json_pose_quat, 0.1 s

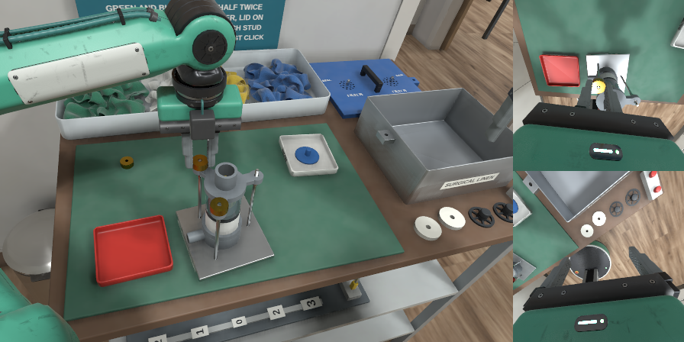R 570 -220 259, 0 0 -100, 0 -100 0, 110. L 485 285 176, 0 -1 -100, 33 -94 1, 23. Base. Camera 77 190 591, 70 1 -72, 13 -98 12
{"right": {"position": [0.570, -0.220, 0.259], "rotation": [0.000, 1.000, 0.000, -0.001], "gripper": 0.110}, "left": {"position": [0.485, 0.285, 0.176], "rotation": [0.005, 0.986, 0.166, -0.001], "gripper": 0.023}, "base": [0.000, 0.000, 0.000]}

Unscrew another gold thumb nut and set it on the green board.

{"right": {"position": [0.571, -0.220, 0.259]}, "left": {"rotation": [0.005, 0.917, 0.400, 0.000], "gripper": 0.013}}
